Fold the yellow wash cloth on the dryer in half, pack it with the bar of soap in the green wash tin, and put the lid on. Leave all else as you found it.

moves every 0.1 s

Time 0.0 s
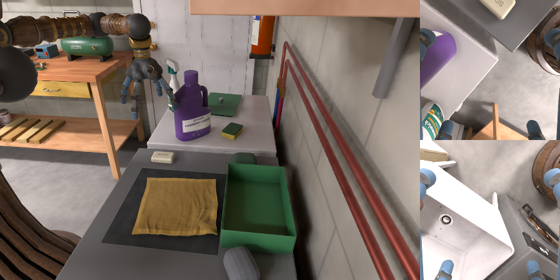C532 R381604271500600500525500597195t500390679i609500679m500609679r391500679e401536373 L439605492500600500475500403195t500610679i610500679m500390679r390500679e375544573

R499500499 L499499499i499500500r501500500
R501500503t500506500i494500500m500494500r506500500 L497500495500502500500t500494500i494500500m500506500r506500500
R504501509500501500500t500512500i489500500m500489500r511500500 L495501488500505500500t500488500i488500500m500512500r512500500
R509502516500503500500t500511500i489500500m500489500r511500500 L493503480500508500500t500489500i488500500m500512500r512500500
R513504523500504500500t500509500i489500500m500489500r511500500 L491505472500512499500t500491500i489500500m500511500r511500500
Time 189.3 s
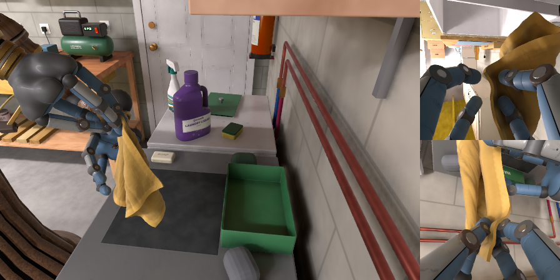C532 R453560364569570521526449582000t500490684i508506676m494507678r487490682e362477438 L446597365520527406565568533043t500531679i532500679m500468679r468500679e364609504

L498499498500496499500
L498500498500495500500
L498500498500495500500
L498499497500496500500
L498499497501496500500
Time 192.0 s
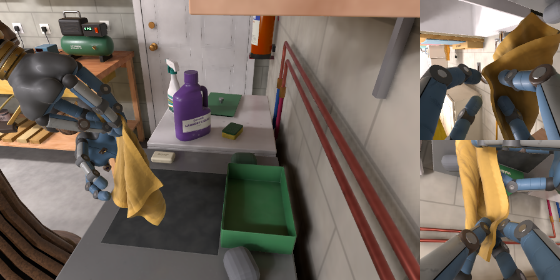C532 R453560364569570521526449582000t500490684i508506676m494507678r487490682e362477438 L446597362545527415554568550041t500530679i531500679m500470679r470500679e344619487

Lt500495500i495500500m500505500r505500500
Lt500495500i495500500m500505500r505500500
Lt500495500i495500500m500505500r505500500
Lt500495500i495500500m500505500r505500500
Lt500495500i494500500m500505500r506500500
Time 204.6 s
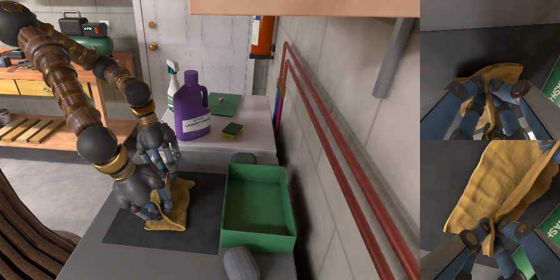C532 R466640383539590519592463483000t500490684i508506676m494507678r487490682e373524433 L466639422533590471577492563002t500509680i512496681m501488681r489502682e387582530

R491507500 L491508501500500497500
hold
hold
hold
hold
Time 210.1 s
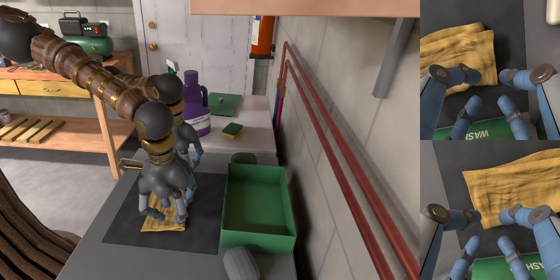C532 R474633377504600506583493556044t500469679i531500679m500532679r469500678e382530419 L477633421506600503455500589045t500532679i532500679m500468679r468500679e404582495

R505503499498494502500 L506502497499489502500
R504503499497494501500 L506502498498489503500
R504503501497494501500 L505503497498489503500
R504502500497495501500 L504502498498490502500
R503501499498496501500 L503502498499491502500
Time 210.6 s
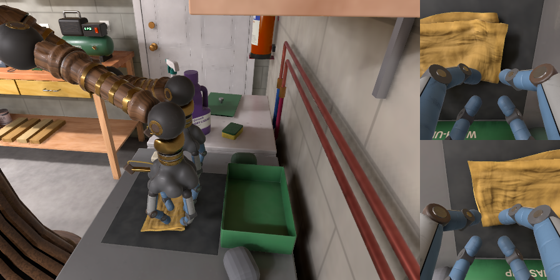C532 R477635377500600501577499564044t500469679i531500679m500532679r468500678e384533415 L481635420501600501437500578045t500532679i532500679m500468679r468500679e405581491

R502501499499497500500 L502501499499494501500
hold
R498499500500500500500
L498498499500500500500
L499499499
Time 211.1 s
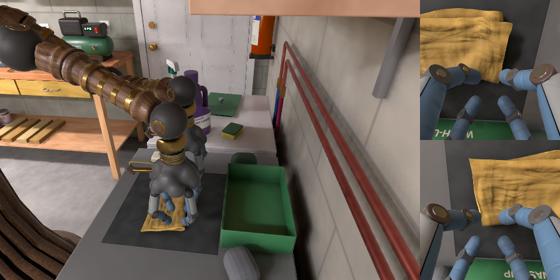C532 R478635377500600500575500566044t500469679i531500679m500532679r468500678e384534414 L481635419500600500434500575045t500532679i532500679m500468679r468500679e405581490

R499499499
hold
R499503499 L498502500
R500511500 L497510500
R501517501 L497518499
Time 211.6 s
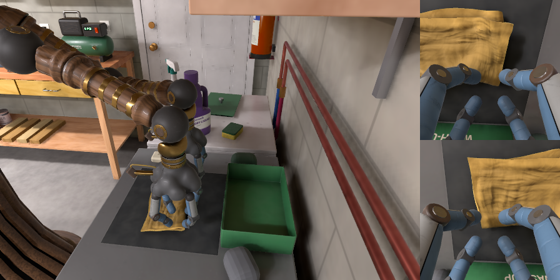C532 R478639377500600500575500566044t500469679i531500679m500532679r468500678e384535413 L481638420500600500434500575045t500532679i532500679m500468679r468500679e405582490

R502519501 L497520499
R501515500 L498516499
R499507500 L498507500
L498500500500500499500
hold
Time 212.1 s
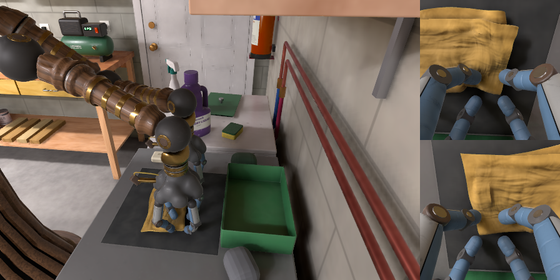C532 R479644378500600500575500566044t500469679i531500679m500532679r468500678e385539410 L480644420500600500434500575045t500532679i531500678m500468679r468500679e403584489

Li501500501
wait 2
R499499499i501501500
R500499499
hold
Ri501501501 L499500499
Li502500501
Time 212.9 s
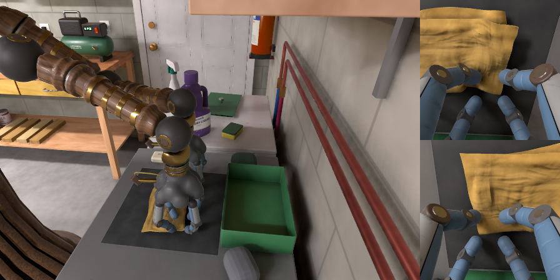C532 R480644378500600500575500566044t500469679i532500679m500532679r468500678e385539409 L481644420500600500434500575045t500532679i531500679m500468679r468500679e403584489

hold
R498500499
R498502499 L499501499
L499502499
R499501499t500502500i498500500m500499500r501500500 Lt500497500i499500501m500503500r503500500
R499502499t500505500i495500500m500496500r504500500 L499502500t500494500i496500501m500506500r505500500
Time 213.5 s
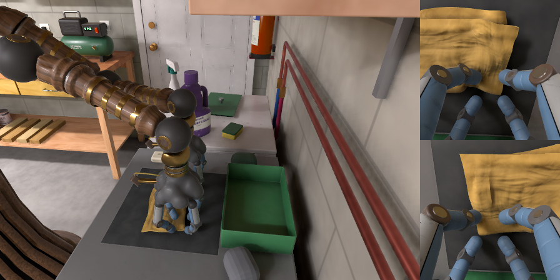C532 R480644378500600500575500566042t500469679i531500679m500531679r469500678e385539409 L481644419500600500434500575042t500531679i531500679m500469679r469500679e403584489

Lr505500500
R499502499t500505500i498500500m500496500r504500500 Lt500494500i495500500m500506500r506500500
Rt500505500i500500499m500496500r504500500 Lt500495500i495500500m500505500r505500500
Rm500496500r504500500 L499502499t500491495i487500494m500513494r513500494
Rt500501500i499500500m500498500r502500500 Lt500481490i474500486m500526485r525500485
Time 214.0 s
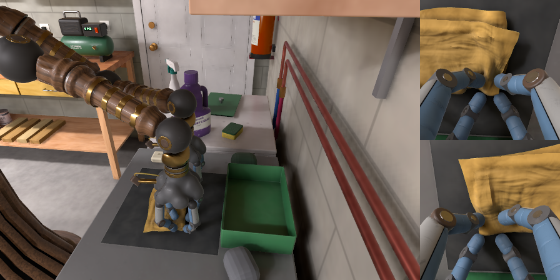C532 R479645378500600501575500566030t500476679i530500678m500525679r475500679e386539409 L480644419500600500434500575019t500520677i520500676m500482676r481500676e403584489

R499502499t500509495i485500494m500488494r512500494 Lt500481489i474500484m500526484r526500484
Rt500519489i472500486m500475485r525500485 L499500500t500490496i486500493m500513493r513500493
Rt500523486i465500480m500469480r531500480 L499500500t500494497i490501495m499509495r509500495
Rt500515490i475499484m500479486r521500486 L499501499t500496498i493501497m499506497r506500497
Rt500512493i480500488m500483489r517500489 Lt500498499i496501498m499503499r503500499
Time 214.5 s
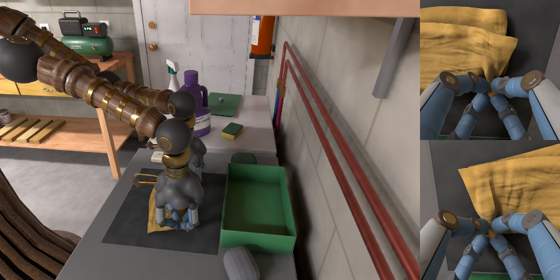C532 R480645378500600500575500566007t500486674i517500673m500513672r487500672e385540409 L481645419500600500434500575009t500515675i515499674m501487674r486500674e403585489

R499500499t500511494i482500489m500485491r515500491 L498501499t500500501i499501500m499500501r500500501
R499501499t500510495i483500491m501486492r514500492 Lt500502501i501501501m499498501r498500501
Rt500509495i484500491m501487492r513500492 L498502500t500502502i502501502m500497502r497500502
R498501499t500508495i486500492m501489493r512500493 Lt500503502i503501502m500497502r497501502
R498502499t500506497i489500494m501491496r509500496 Li504501502m500497502r497501502
Rt500505498i491500495m501494497r507500497 Lm500497502
Rt500506497i489500494m501491495r509500495 L498503499t500502501i502501501m500501500r501500500
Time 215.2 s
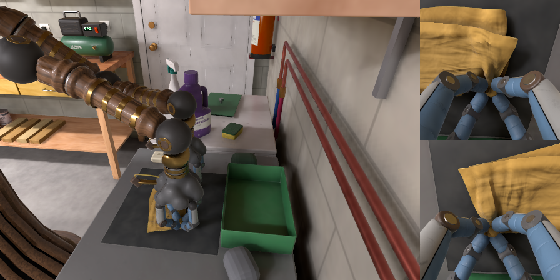C532 R480645378500600500575500566008t500486675i517500674m499513673r486501673e385540409 L481645419500600500434500575014t500516676i516499675m500482677r482500677e403585489

Rt500514491i478500486m501480487r520500487 Lt500494498i491501496m500512494r512500494
Rt500518488i473500482m501476483r525499483 Lt500486491i479501487m500524484r524500484
Ri473500481r525500482 Lt500479486i470501479m500531477r531500477
R499502499m501476483 Lt500480487
hold
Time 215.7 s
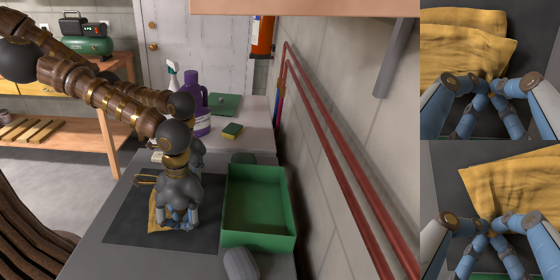C532 R480646378500600500575500566006t500486674i516500674m499512673r487500673e385540409 L480645420500600500434500575007t500513675i514498674m500487675r486500675e402585489

hold
R498493499500500499500 L499493499500499499500
R498484499500499498500 L499484499500499498500r529500479
R498475499499499497500 L499475499500499497500
R497469500499499497500 L499470499500499497500
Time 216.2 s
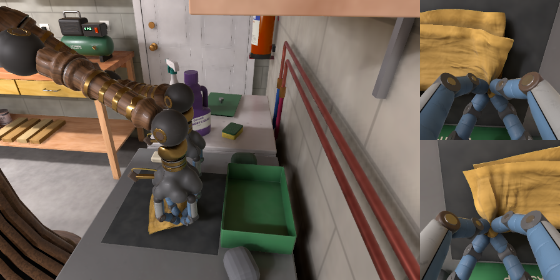C532 R480638377503600500575498567006t500487674i516500674m499512673r487500673e384536413 L481638419503600500433502574006t500513675i514498674m501487675r487500675e403584490

R496467498499499495500 L499467498500499496500
R497466495499500494500 L500466495499499494500
R496464490499502491500 L500464490499500490500e505493503
R496461486499503488500 L500461486499502488500
R496460485499503487500 L500460484499503487500
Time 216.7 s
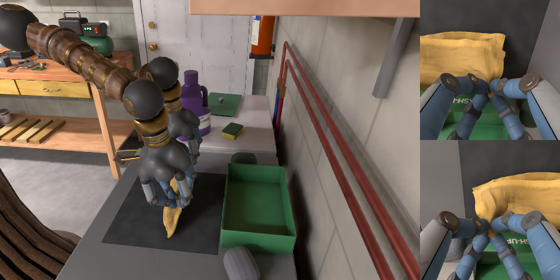C532 R479618373520598498575486565006t500487674i516500674m499512673r487501673e378525426 L482618415520598498435515575005t500512675i514497674m502488675r487500675e404582492

R496460485499503487500 L500460484499503487500
R496460485498503487500e488488517 L500461484499503486500
R497462486498502487500 L500463485499503487500
R497470488498501490500 L500470488499502490500
R498478491498501493500t500517489 L500478491500502492500e505492501
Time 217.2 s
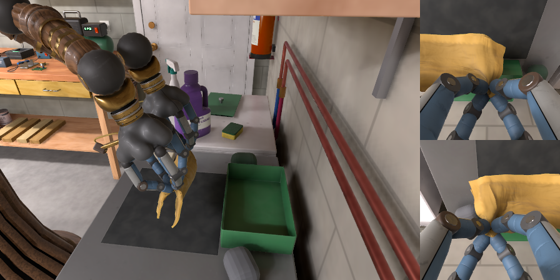C532 R478599366541591495572471563005t500487674i516500674m498512672r488501672e371516436 L484599407541591495444529578005t500512675i514497674m502488674r487500675e407579492

R498489495499501496500 L500489495
hold
Rr523499483
hold
hold
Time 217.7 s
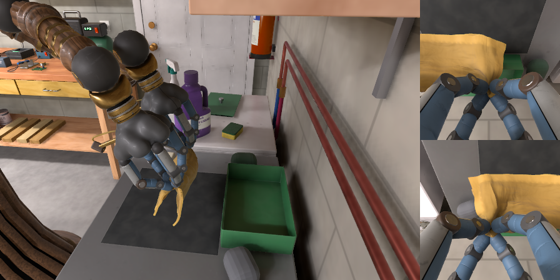C532 R479597365543590494572469562005t500487674i516501674m498512673r488501672e370515437 L484598407543590495445530578005t500512675i514497674m502488674r487500675e407578492

L498498499
hold
hold
hold
hold
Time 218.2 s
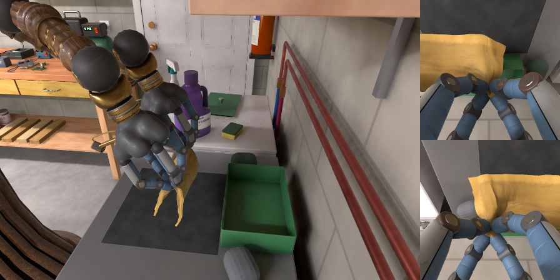C532 R479597365543590494572469562005t500487674i516501674m498512673r488501672e370515437 L484597407543590495445530578005t500512675i514497674m502488674r487500675e408578492

hold
Le503496504
Le508488510
Le511481515
Le512477516
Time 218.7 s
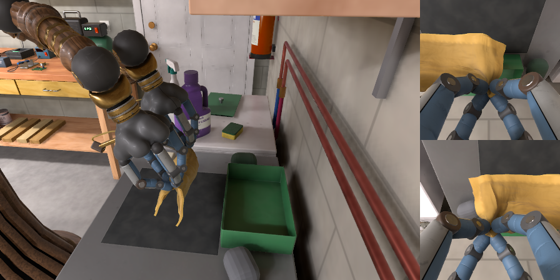C532 R479597365543590494572469562005t500487674i516501674m498512673r488501672e370515437 L484598407543590495445530578005t500512675i514497674m502488674r487500675e410574495

L498499499499500500500e514472518
Le513472516
Le512474513
Le512473511
Le511472510
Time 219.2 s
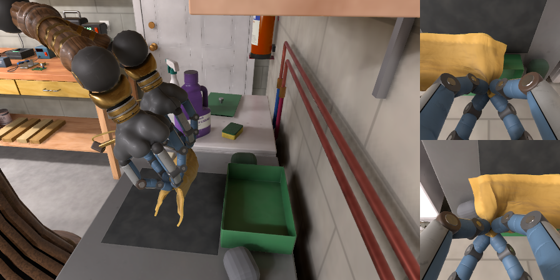C532 R479598365543590494572469562005t500487674i516501674m498512673r488501672e370516437 L484598407544590495445531578005t500512675i514497674m502488674r487500675e416559504

Le510473508
hold
L499499500
hold
hold
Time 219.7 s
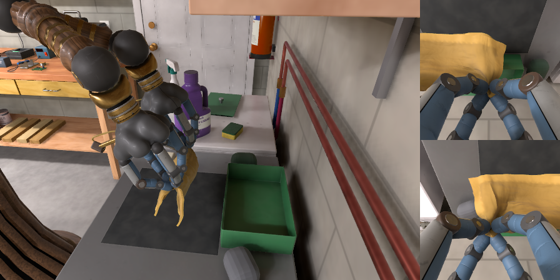C532 R479597365543590494572469562005t500487674i516501674m498512673r488501672e370515437 L484597407543590495445531578005t500512675i514497674m502488674r487500675e419552507

hold
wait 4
B505502500
B513506500
B521510500
B528513500
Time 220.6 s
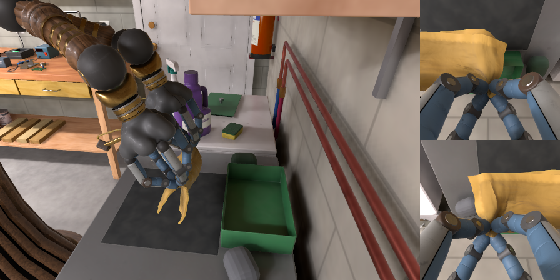C532 R483597366544590495572469562005t500487674i516501674m498512673r488501672e376516438 L489597408544590495445531578005t500512675i514497674m502488674r487500675e424553508

B533516500
B537517501
B538518501
B538518500
B535517500
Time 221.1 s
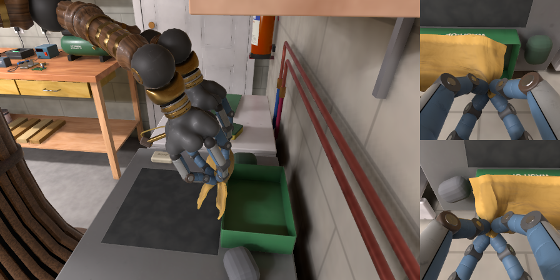C532 R506598370543590494572469563005t500487674i516501674m498512673r488501672e397515442 L511598412543590495445531578005t500512675i514497674m502488674r487500675e446553512

B531514500
B526511500
B519509500
B511505500
hold
